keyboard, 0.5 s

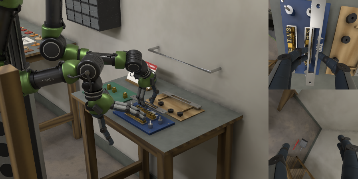R -57 659 1164, 67 74 -8, 74 -67 -8, 126, tips 0 -75 146, 12 74 147, -12 74 147. L 28 825 1685, 0 100 1, 80 -1 61, 23, tips 0 20 145, 12 -20 147, -12 -21 146. Base. Camera 888, -2 41 91, 100 4 0

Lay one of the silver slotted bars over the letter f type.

L> a40 f6 s29 x15
